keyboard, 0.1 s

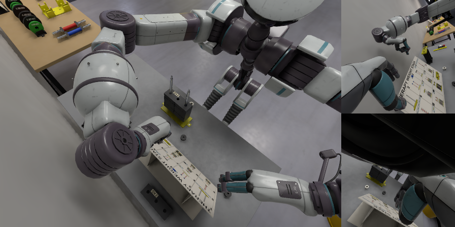R -35 508 181, 2 100 0, 70 -2 71, 0, tips 30 54 100, 26 60 154, 8 54 93. L 211 497 45, -30 95 5, 95 30 -11, 66, tips 22 -15 153, 30 -101 154, 5 -102 155. Base. Camera 881, 3 87 50, 100 -3 0

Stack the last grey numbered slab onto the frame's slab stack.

B 5 2 0.0
